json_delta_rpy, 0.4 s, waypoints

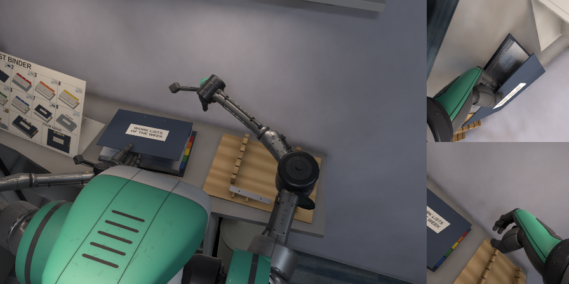R 631 34 1139, 10 3 -99, 97 20 11, 18, tips 15 30 125, 24 63 126, 6 63 125, -10 40 66, -21 39 59. L 530 275 946, 99 -16 2, -4 -11 99, 0, tips 15 -41 124, 21 -54 126, 4 -52 124, -13 -49 121, -28 -51 109. Base. Camera -248 -171 2050, 62 12 -77, 25 -97 5

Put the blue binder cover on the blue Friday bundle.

{"right": {"position": {"x": -0.3, "y": -0.1, "z": 0.2}, "thumb": {"thumb_x": 0.0, "thumb_y": 0.1, "thumb_z": 0.0}, "middle": {"middle_x": 0.0, "middle_y": -0.1, "middle_z": -0.1}, "little": {"little_x": 0.2, "little_y": 0.1, "little_z": 0.5}}, "left": {"position": {"x": -0.1, "y": 0.3, "z": -4.0}, "rotation": {"roll": -0.1, "pitch": -1.0, "yaw": 0.0}, "thumb": {"thumb_x": 1.0, "thumb_y": -35.0, "thumb_z": -20.0}, "index": {"index_x": -1.4, "index_y": 23.8, "index_z": -12.0}, "middle": {"middle_x": 0.5, "middle_y": 6.0, "middle_z": -2.9}, "ring": {"ring_x": 1.0, "ring_y": 3.6, "ring_z": -1.7}, "little": {"little_x": 0.0, "little_y": 0.1, "little_z": 0.0}}}
